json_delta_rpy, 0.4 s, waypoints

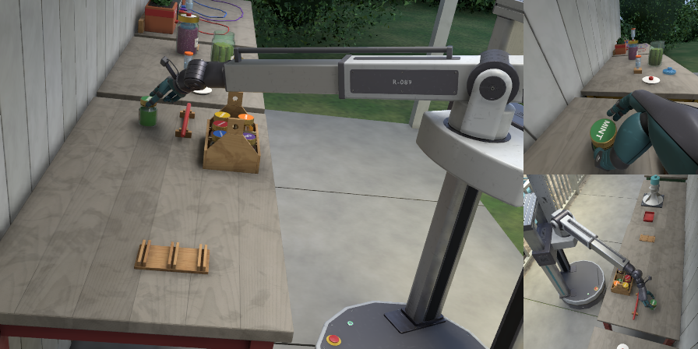R 655 -717 885, 61 -34 -72, -48 -88 0, 59, tips 15 11 122, 24 84 123, 7 84 123, -9 32 78, -18 32 70. Base. Camera 1139 926 1523, -43 -78 -45, -90 42 12

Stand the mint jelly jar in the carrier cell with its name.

{"arm": {"position": {"x": 7.9, "y": -3.8, "z": -9.8}, "thumb": {"thumb_x": 0.1, "thumb_y": -0.5, "thumb_z": 0.0}, "index": {"index_x": 0.0, "index_y": -0.1, "index_z": 0.0}, "middle": {"middle_x": 0.0, "middle_y": -0.9, "middle_z": 0.0}, "ring": {"ring_x": -0.1, "ring_y": -0.1, "ring_z": -0.7}, "little": {"little_x": 0.5, "little_y": -0.1, "little_z": -0.1}}, "base": {"forward": -0.1, "left": 0.2, "turn_left": 0.0}}
